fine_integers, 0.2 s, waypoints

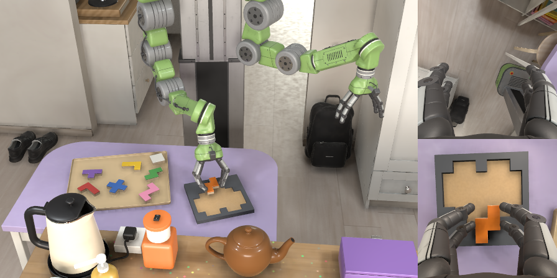R 530 9 43, 38 11 -92, 27 -96 0, 41, tips 18 -28 146, 18 29 147, -18 30 147, -18 -29 147. L 348 527 204, 8 -1 -100, 25 -97 2, 126, tips 18 74 147, 18 -74 147, -18 -74 147, -18 74 147. Base. Camera 1948 56 1219, -82 -3 -57, -2 100 -3
52959,872,4320,-29975,-4109,-6086,4085,1842,-2834,14643,1842,2850,14682,-1842,2964,14667,-1842,-2921,14656,34769,52702,20352,30981,4006,1186,12610,1844,7401,14657,1842,-7409,14653,-1842,-7409,14653,-1842,7409,14653,0,0,0

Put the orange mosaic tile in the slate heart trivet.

52947,758,4251,-29977,-4111,-6083,4077,1842,-2826,14644,1842,2880,14688,-1842,1849,14463,-1842,-1864,14385,34759,52741,20333,30990,4007,1205,12610,1844,7402,14656,1842,-7409,14653,-1842,-7409,14653,-1842,7410,14652,-25,-60,-1
